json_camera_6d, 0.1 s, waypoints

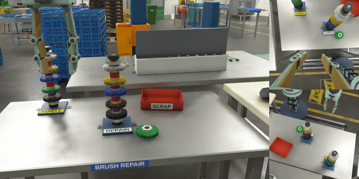R -219 -70 712, 1 94 34, 100 2 -8, 70. Camera 505, -2 -94 -35
{"arm": {"position": [-0.219, -0.070, 0.712], "rotation": [0.080, -0.339, 0.937, 0.997, 0.019, -0.078], "gripper": 0.070}}

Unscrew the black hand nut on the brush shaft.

{"arm": {"position": [-0.154, -0.126, 0.808], "rotation": [0.168, -0.350, 0.922, 0.986, 0.037, -0.165], "gripper": 0.070}}
